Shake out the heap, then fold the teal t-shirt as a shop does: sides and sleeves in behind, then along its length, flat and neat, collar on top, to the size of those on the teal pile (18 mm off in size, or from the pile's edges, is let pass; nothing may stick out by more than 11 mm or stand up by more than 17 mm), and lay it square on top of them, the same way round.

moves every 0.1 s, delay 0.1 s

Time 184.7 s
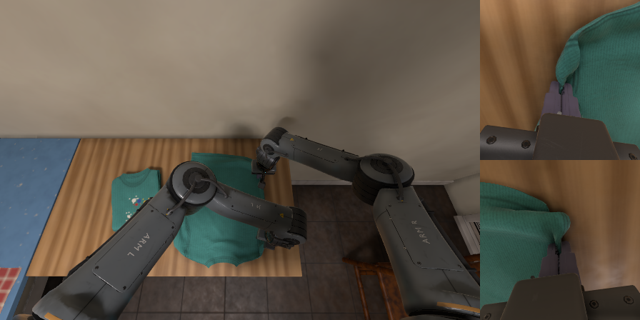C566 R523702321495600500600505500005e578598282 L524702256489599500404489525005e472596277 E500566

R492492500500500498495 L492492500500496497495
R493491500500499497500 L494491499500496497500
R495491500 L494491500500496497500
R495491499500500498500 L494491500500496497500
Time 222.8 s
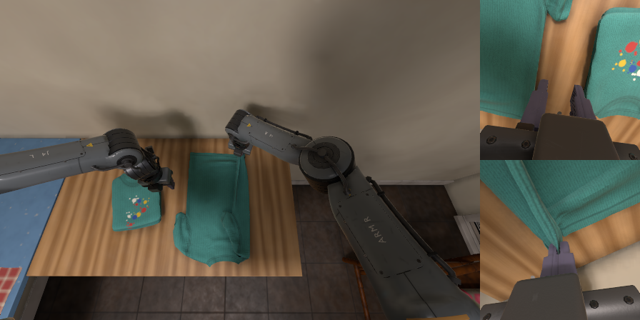C566 R502691345499598517405493530003e549585287 L430673299500600500400500491033e379565265 E500566

R515494500502493503500
R515494500503493502500
R514496500503493503500
R513499500502494504500
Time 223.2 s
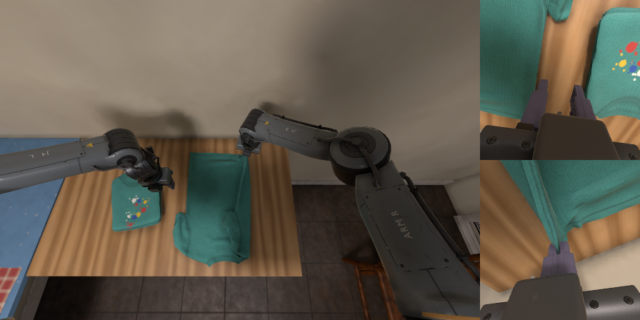C566 R509689345493598521402489519003e563581289 L430673299500600500400500491033e379565265 E500566

R513503500502495504500
R512505499502496504500
R512505499502497505500
R512504499502497505500e520499498
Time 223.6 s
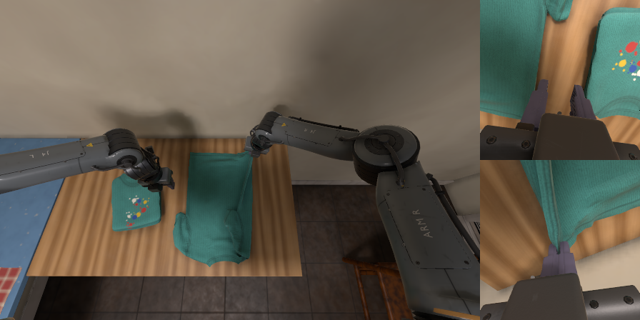C566 R515690345485596523402482511003e573581288 L430673299500600500400500491033e379565265 E500566

R511504499502497504500
R506502500501498503500
R502501500500499501500
R500500500
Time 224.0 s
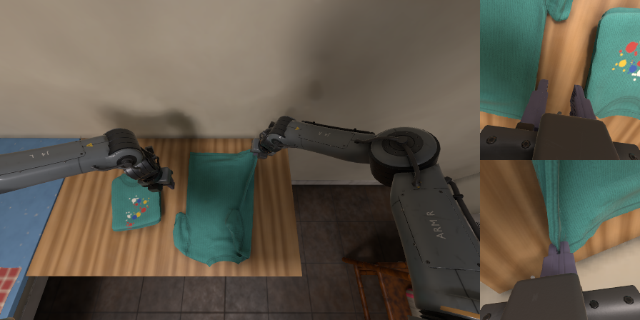C566 R518691345479595524403477508003e578581287 L430673299500600500400500491033e379565265 E500566

hold
hold
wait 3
R494499500500499496500
R488497500500498492500
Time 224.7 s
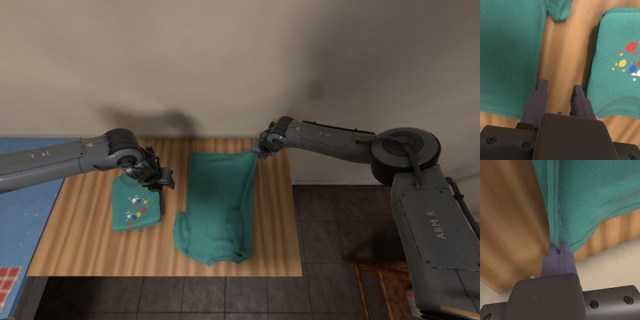C566 R518691345480595524403478508003e576581288 L430673299500600500400500491033e379565265 E500566

R484496501500498490500
R485496500500498490500
R485496500501498490500
R486497501501498490500
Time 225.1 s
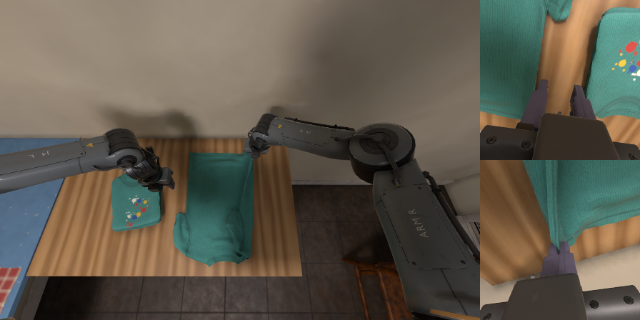C566 R512690345493597524400492504003e561580289 L430673299500600500400500491033e379565265 E500566

R486501501501498492500
R487505500501499494500e476512496
R489507499501499495500
R489507499501498495500
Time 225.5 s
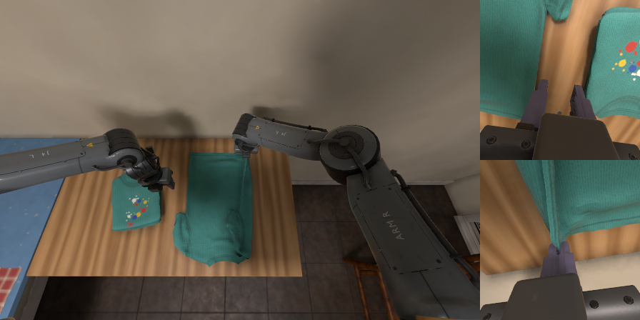C566 R506690345504597525400503502003e550583288 L430673299500600500400499491033e379565265 E500566

R488506501502498495500
R487507500502499495500e476516491
R488509500502499495500e475520489
R489511500501499495500e471521485
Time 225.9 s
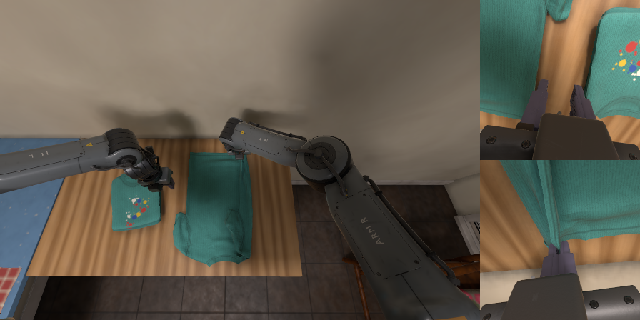C566 R500694345510596528401511500003e539590283 L430673299500600500400500491033e379565265 E500566

R488511500501500495500e466522480
R489511500501500495500
R493507500
R498501500 L500500500
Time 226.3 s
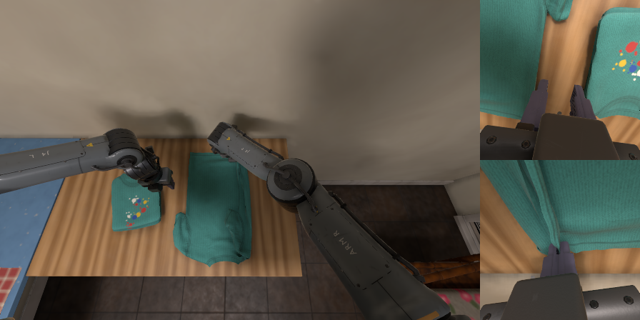C566 R495699345517594528402517500003e524598274 L430673299499600500400499491033e379565265 E500566

hold
hold
hold
hold
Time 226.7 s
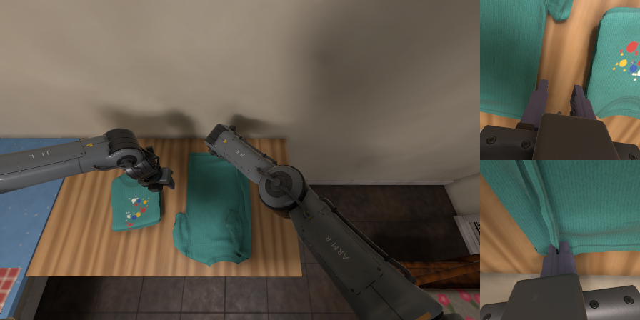C566 R495699345517594529402518500003e525598275 L430673299500600500400500491033e379565265 E500566

hold
R504502500500500502500
R507502500501500504500
R507500501
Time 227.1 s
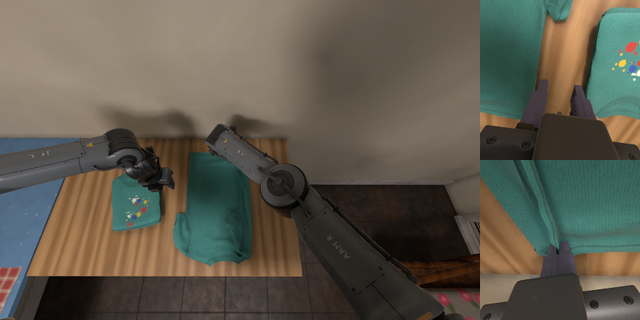C566 R496699345515594529401516500003e532596279 L430673299500600500400500491033e379565265 E500566

hold
hold
hold
hold
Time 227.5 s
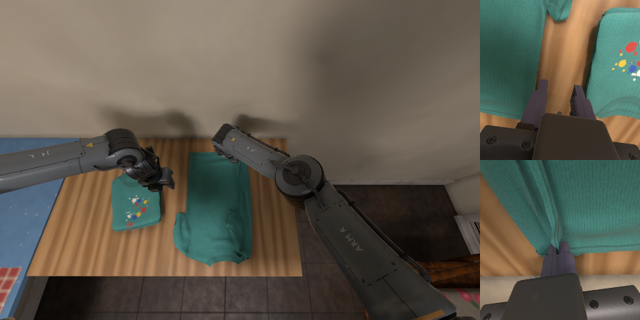C566 R497699345513594530401514500003e533596279 L430673299500600500400500491033e379565265 E500566

hold
R500500500500500500515
hold
hold
hold
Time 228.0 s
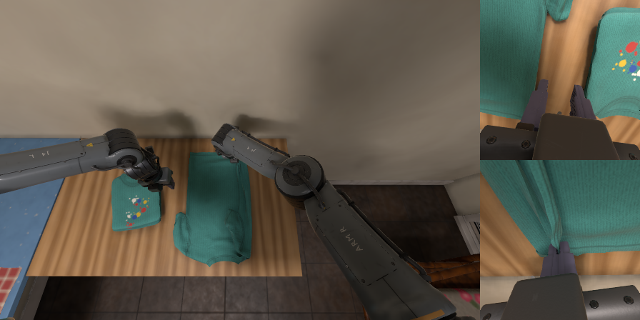C566 R497699345513595530401514500009e533596280 L430673299500600500400500491033e379565265 E500566

hold
hold
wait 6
R495500500499500503500
R486498499499500508500
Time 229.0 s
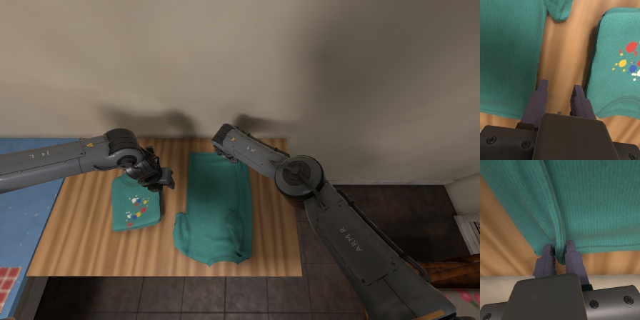C566 R497699345513595530401514500018e533596280 L430673299500600500400500491033e379565265 E500566

R485491496498500509500
R493480492496500506500
R499474490495500504500
R502472490494500504500
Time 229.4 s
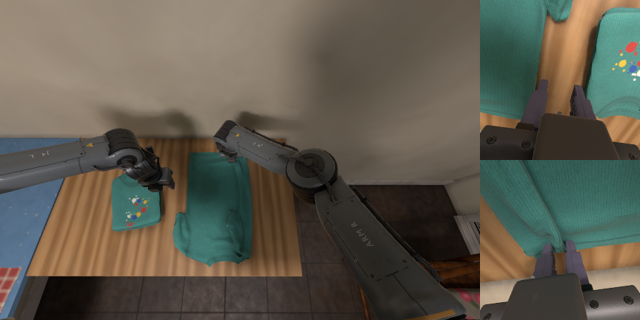C566 R492693342503597526400503500018e543590284 L430673299500600500400500491033e379565265 E500566

R505477483494500503500
R510484472495500501500
R513490463496500500500
R515491462496500500500
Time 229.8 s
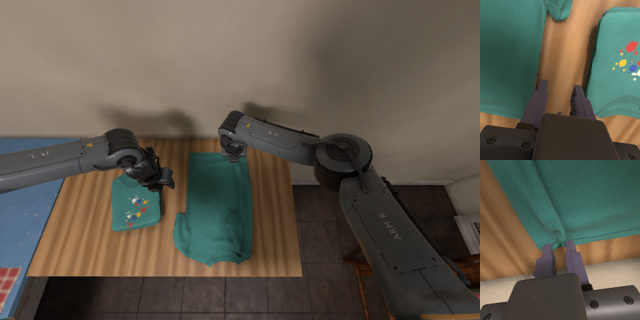C566 R496684333499598518400500500018e556585288 L430673299500600500400500491033e379565264 E500566

R515491462496500500500
R514491462496500500500
R514491461495500500500
R514491462495500499500e520491500
